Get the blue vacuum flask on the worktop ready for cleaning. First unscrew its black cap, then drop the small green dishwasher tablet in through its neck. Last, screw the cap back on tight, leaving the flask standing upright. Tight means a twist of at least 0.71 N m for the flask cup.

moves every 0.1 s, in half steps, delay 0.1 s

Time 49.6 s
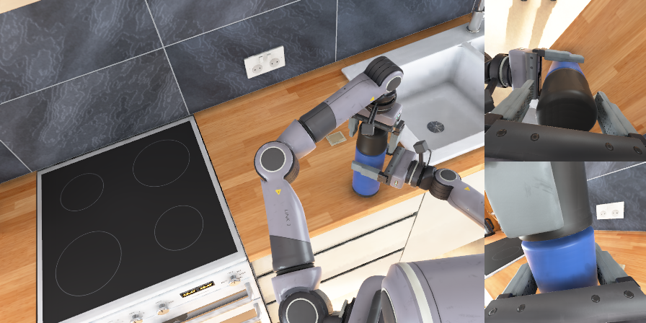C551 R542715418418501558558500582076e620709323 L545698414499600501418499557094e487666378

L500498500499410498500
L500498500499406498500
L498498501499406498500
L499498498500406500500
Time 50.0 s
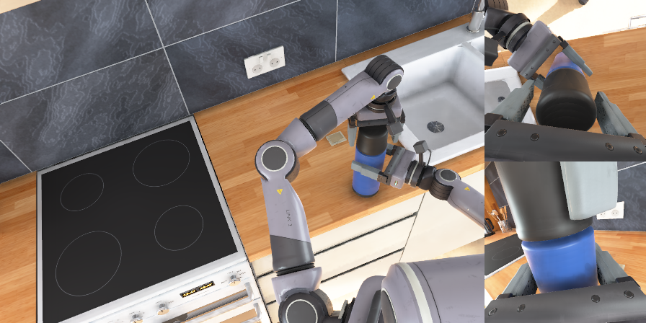C551 R542715418418501558558500582076e620709323 L546698414499600500400499492094e488664378

L500500500500406500500e500488494
L500500500499408498500
L500500500501408497500
L500500500499412498500
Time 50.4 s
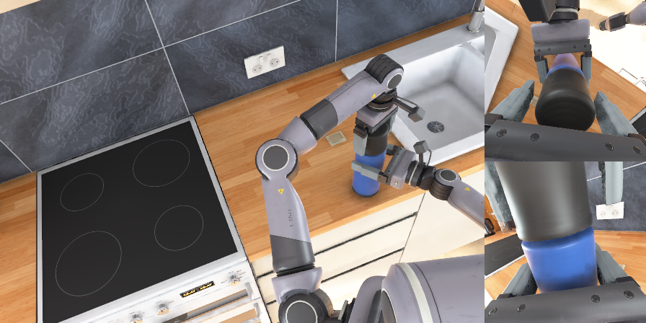C551 R542715418418501558558500582076e620709323 L546697413499600499430499429094e488662377

L502498499494440489500
L506498498490472480500
L506500498487486473500
L508500498488488470500
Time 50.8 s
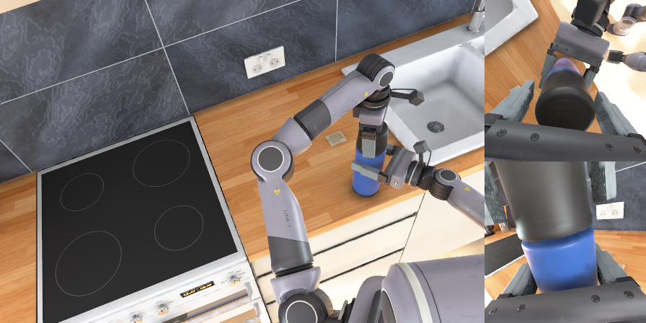C551 R542715418418501558558500582076e620709323 L546697413510599495462499408094e485663377

L508498498488488468500
L508496498490488468500
L508498498490488468500
L508496499490488468500
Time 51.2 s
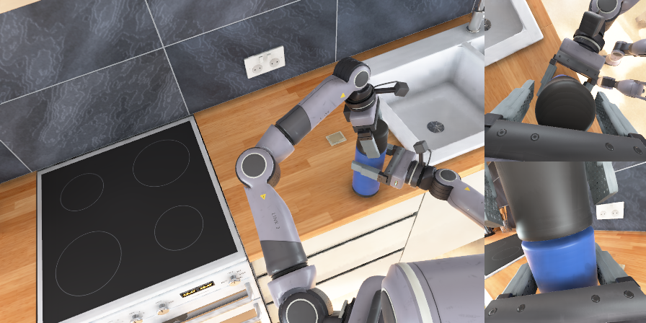C551 R542715418418501558558500582076e620709323 L548697413534593489471500404094e477668377

L508496499492488467500e458522494
L508496499494488466500e455520489
L508496499492486467500
L507494502492486467500
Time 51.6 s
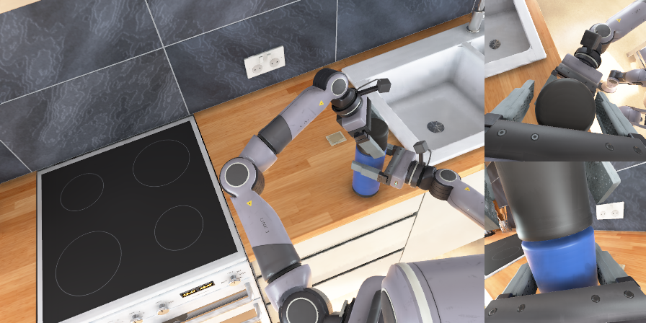C551 R542715418418501558558500582076e620709323 L550696413558581488480500402094e467673376

L507492502496488468500
L504494501496488468500
L504494501495486466500
L505492503497486465500
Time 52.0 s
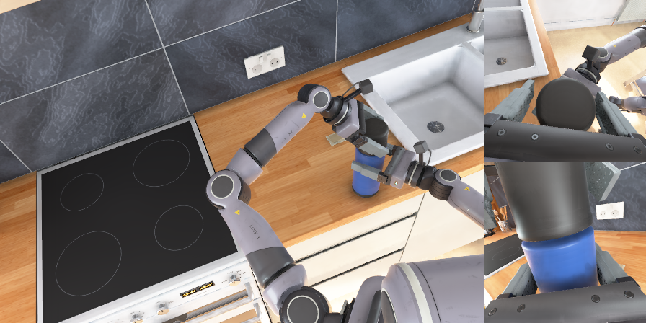C551 R542715418418501558558500582076e620709323 L551695413577564492490500400094e459679373

L505492503498488467500
L505492503500488466500
L503492503500488468500
L501492504500490473500
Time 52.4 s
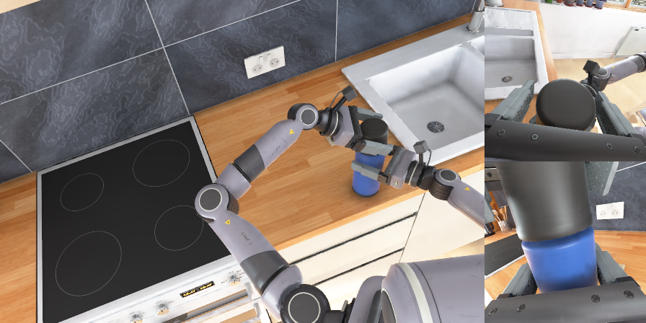C551 R542715418418501558558500582076e620709323 L552693414591542501501500400094e451686369

L501496502499494484500
hold
hold
hold
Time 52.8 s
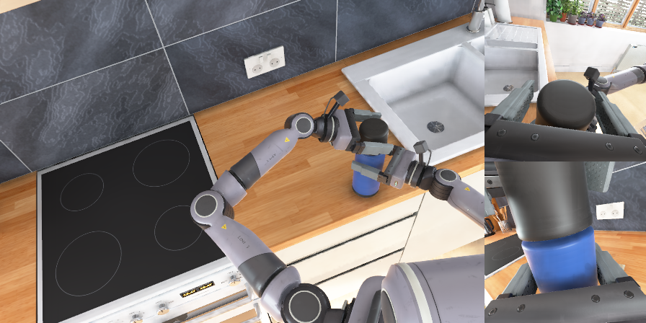C551 R542715418418501558558500582076e620709323 L553692415594533504505500400094e447689367

R498500501501500502518 L500500500500500500460
L500500500500500500460
L500500500500500500460
hold
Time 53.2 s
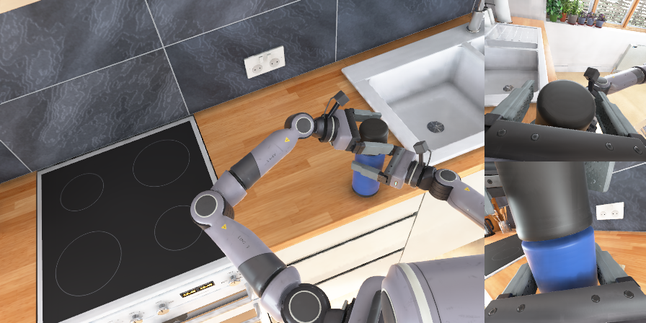C551 R542715418418500558558500582076e620709323 L553692415594533504505500400094e447689367

L500500500500500500460
R500500500 L500500500500500500490
R510500493 L500498500500500500490
R528500483 L500496500500500500490
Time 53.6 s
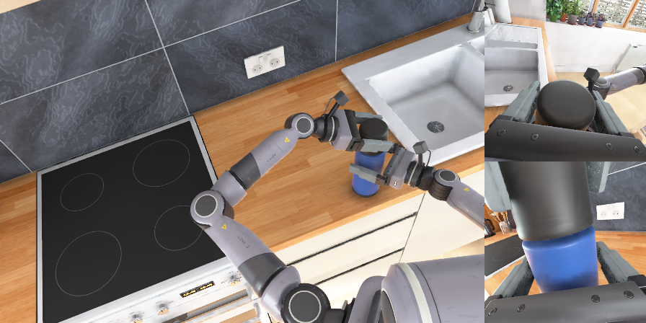C551 R542715418418500558558500582094e620710323 L553692415594533504505500400077e447689367

R547500470 L500490500
R566500456 L500482500
R573500447 L500480500
R575500447
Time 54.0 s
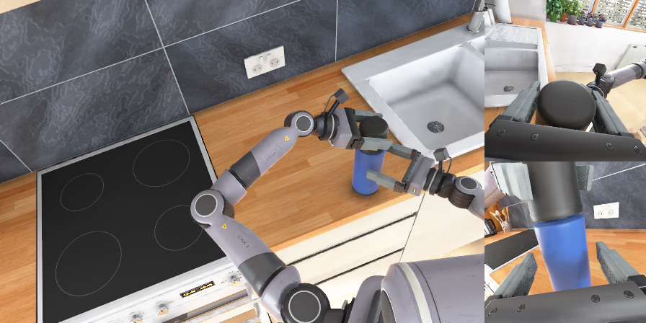C551 R553715410419500558558500581094e634711318 L552690415594533504505500400077e448688367

R556500459 L500494500
R524500482
R503500497
hold
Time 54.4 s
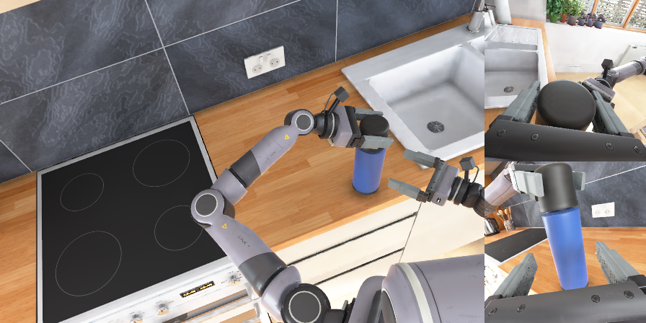C551 R563715403418500558558500582094e647712311 L553689415594533504505500400077e448688367

hold
hold
hold
R513500489 L486498509500496500500
R524500482 L473498521500492500500
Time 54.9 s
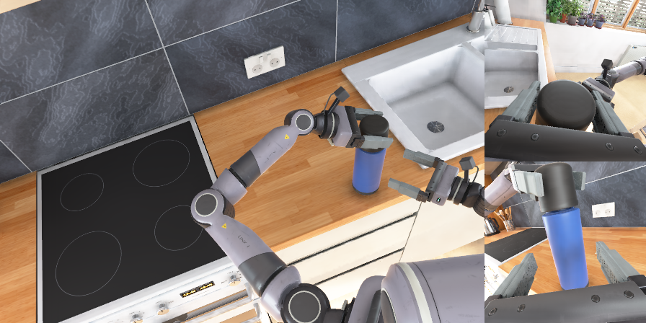C551 R563715403418500558558500582094e647712311 L552689415594533505505500400077e448688367

R519500488 L458498532500488500500
L446498542500484500500
L437498552500480500500
L433498555500478500500
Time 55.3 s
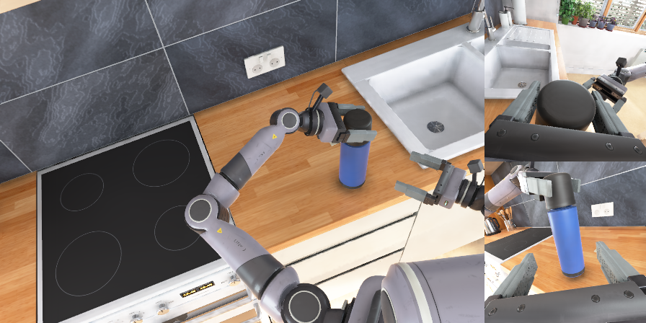C551 R566715401418500558558500582094e650712309 L542689423593533515516500401077e444688364

L432498555500478500500
L432498555500478500500e484496482
L432498555502478499500e487494485
L432498555502478499500
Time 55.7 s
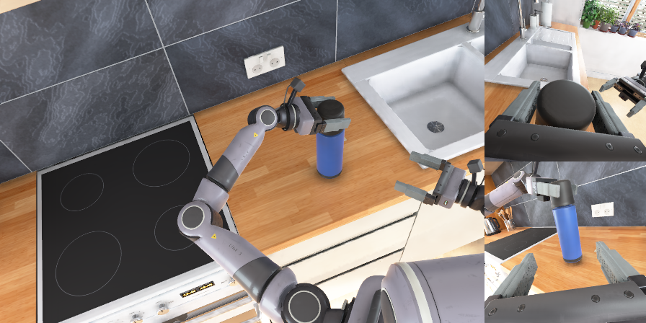C551 R566715401418500558558500582094e650712309 L527689435590533530532500405077e441689360

L430498556500478500500
L432498555500478500500
L431498553500478500500
L429498554500478500500
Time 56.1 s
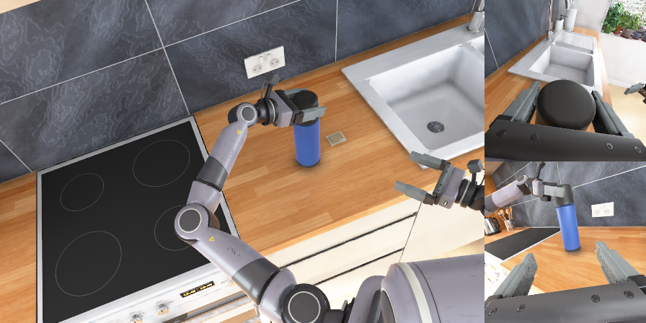C551 R566715401418500558558500582094e650712309 L509690449582533546549500413077e439689359

L429496554500478500500
L433496553500478500500
L436498550500480500500
L441498546500482500500
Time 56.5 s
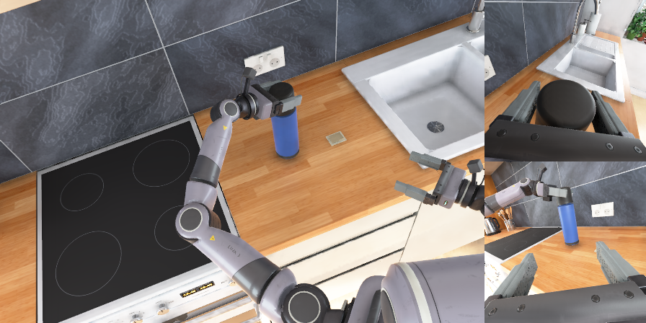C551 R566715401418500558558500582094e650712309 L495689459575533558561500421077e440689359

L448496540500484500500
L456498533500486500500
L468502525500488500500
L476506518500492500500
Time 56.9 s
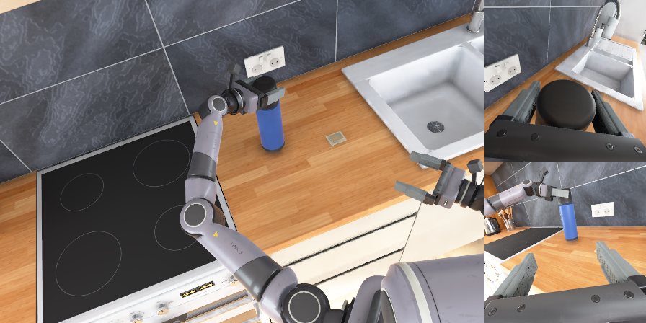C551 R566715401418500558558500582094e650712309 L485690468568533566570500428077e442688362

L488512508
L498514501
L501508497
hold
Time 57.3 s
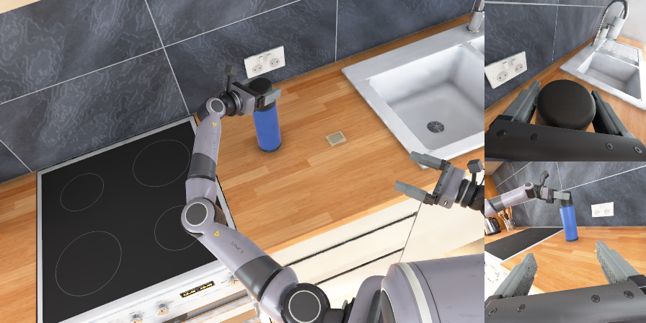C551 R566715401418500558558500582094e650712309 L482693469566533567571500430077e442689362

hold
L500502500500500500517
hold
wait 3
L500502500
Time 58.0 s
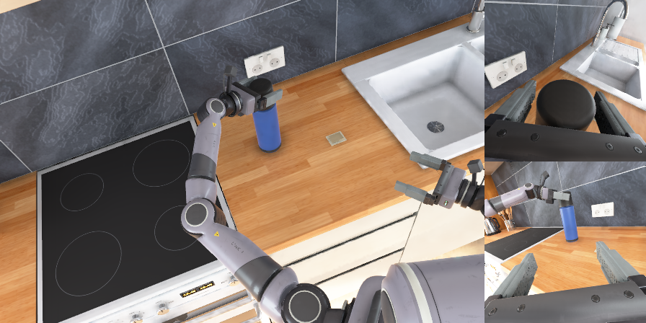C551 R566715401418500558558500582094e650712309 L482693469566533567571500430094e442689362

hold
L497500497
L485494486
L472486471
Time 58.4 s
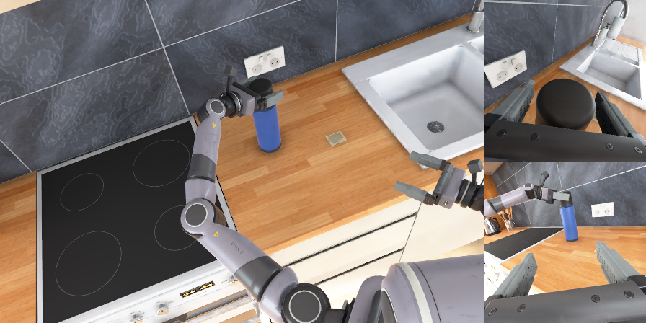C551 R566715401418500558558500582094e650712309 L482693469566533567571500430094e442689362

L456478453
L444472442
L438468438500500500500
L443472440
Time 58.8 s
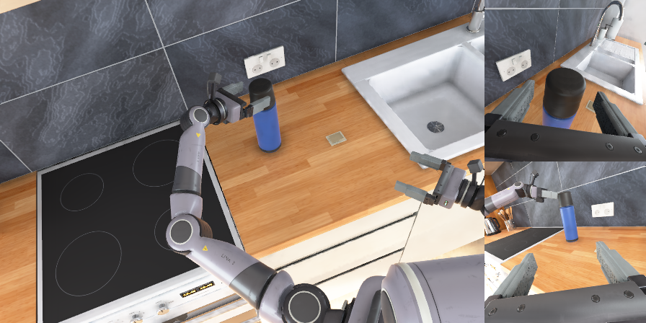C551 R566715401418500558558500582094e650712309 L471688458566533567571500430094e435689353

L456478455
L472486471
R500500500 L488494487
hold
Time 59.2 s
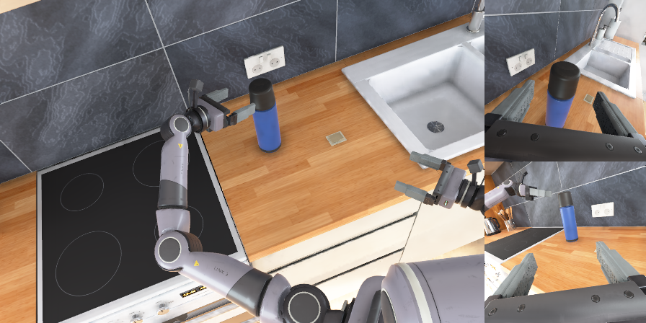C551 R566715401418500558558500582094e650712309 L463683449566533568571500430094e429690345

L500500500
hold
hold
hold
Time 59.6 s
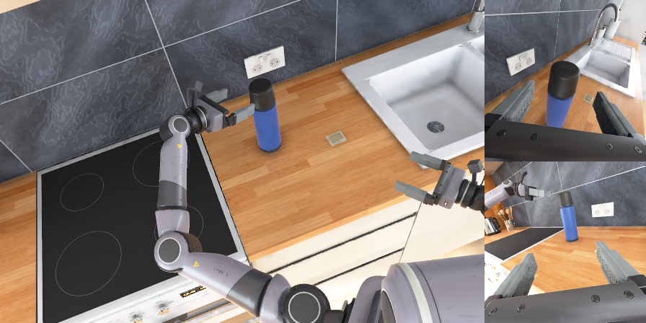C551 R566715400418500558558500582094e650712309 L463683449566533567571500430094e429690345

hold
hold
hold
hold
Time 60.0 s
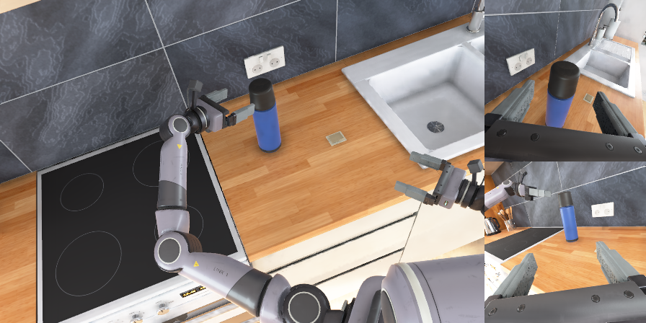C551 R566715400418500558558500582094e650712309 L463683449566533567571500430094e429690345

done
